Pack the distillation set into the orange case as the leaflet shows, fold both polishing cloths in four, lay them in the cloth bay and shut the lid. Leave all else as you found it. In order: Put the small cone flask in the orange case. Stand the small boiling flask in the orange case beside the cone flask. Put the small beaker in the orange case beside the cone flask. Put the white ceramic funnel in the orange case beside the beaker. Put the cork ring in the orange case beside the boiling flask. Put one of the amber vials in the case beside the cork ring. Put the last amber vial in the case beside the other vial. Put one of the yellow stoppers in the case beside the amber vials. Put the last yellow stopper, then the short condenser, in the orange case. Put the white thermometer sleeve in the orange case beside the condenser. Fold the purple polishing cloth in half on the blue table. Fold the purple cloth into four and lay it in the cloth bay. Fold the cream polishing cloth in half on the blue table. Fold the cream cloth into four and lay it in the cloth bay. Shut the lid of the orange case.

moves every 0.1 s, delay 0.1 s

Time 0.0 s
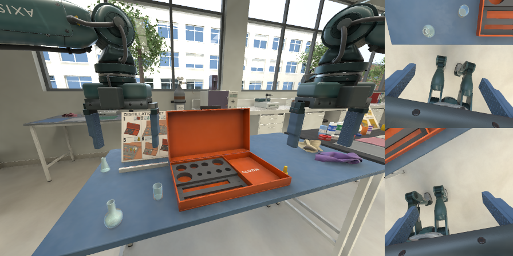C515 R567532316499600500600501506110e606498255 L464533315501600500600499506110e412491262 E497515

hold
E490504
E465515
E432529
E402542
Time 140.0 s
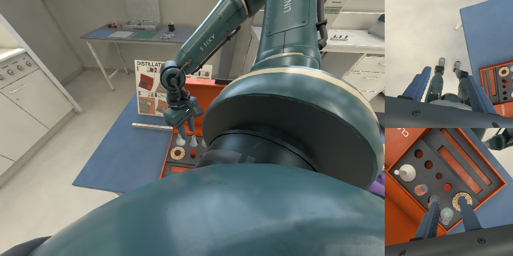C550 R494596319517598487439500421034e543497341 L417540254493600505557499582060e395499181 E445550

R501456509498509499500
R503456509498510499500
R503456510498510499504
R504457510499510499500
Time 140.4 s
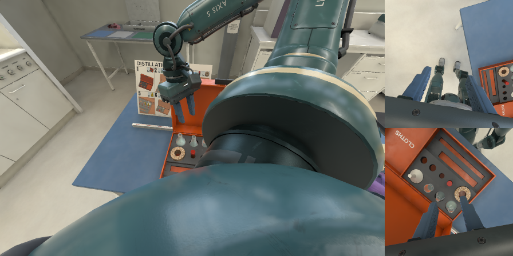C550 R494577322516597483430499428038e554494334 L417540254493600505557499582060e395499181 E445550

R505457511499510499500
R509461516498511499500
R513466521498512498500
R519477527497513498500
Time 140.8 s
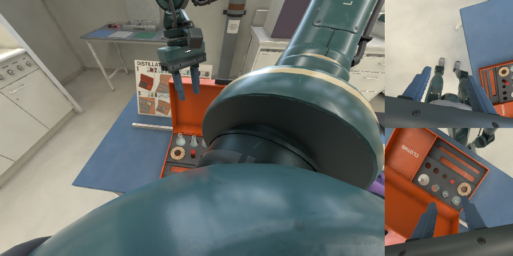C550 R496559327514597479420498440042e562492329 L417540254493600505557499582060e395499181 E445550

R524487532497514498503
R527495535498514498500
R528499535498513498500
R528501535498513498500
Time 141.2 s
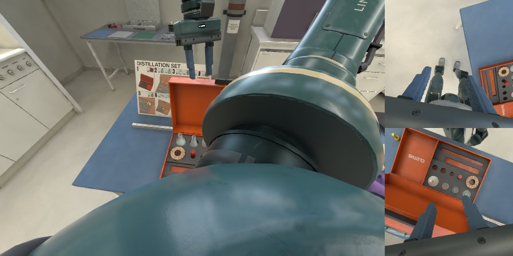C550 R505552340510595472410497457045e569495326 L417540254493600505557499582060e395499181 E445550

R528501535498513499500
R528501536499513499500
R527501536499513498500
R527501535498513498500
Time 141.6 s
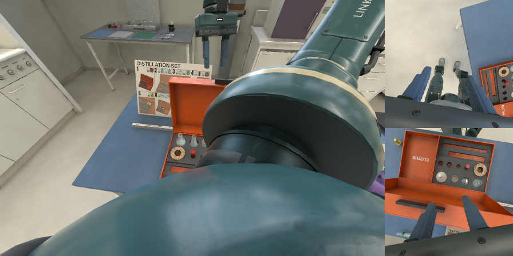C550 R517551355505594467403497475045e572498326 L417540254493600505557499582060e395499181 E445550

R527501535498513498500
R528501535498513498500e488495506
R527502535498513498500e485495508
R525506533499514498500
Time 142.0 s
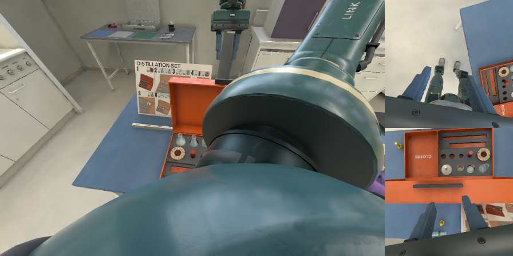C550 R528552370500593463400498494045e570499328 L417540254493600505557499582060e395499181 E445550

R522515529499513498500
R518528522499508499500
R512538515
R506543508
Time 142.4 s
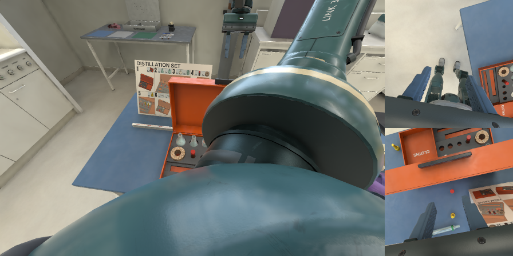C550 R537558383495592461401500511045e566503334 L417539254493600505557499582060e395499181 E445550

R502545503
R501545500
R501545500
R501545500
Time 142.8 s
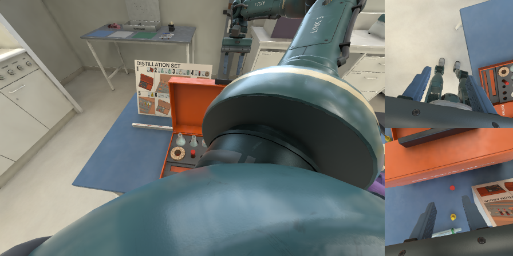C550 R539574385495592461401500512045e568511337 L417539254493600505557499582060e395499181 E445550

R500545500
R500543499
R500541497
R499537495
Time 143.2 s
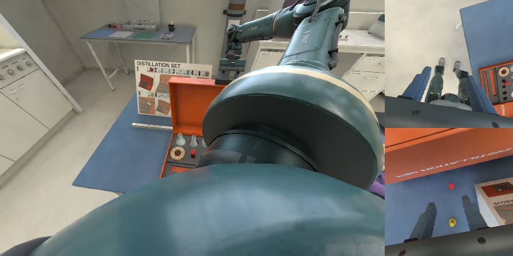C550 R539595385495592461401500512045e568520340 L417539254493600505557499582060e395499181 E445550

R498534494
R498533492
R498531492
R498525493
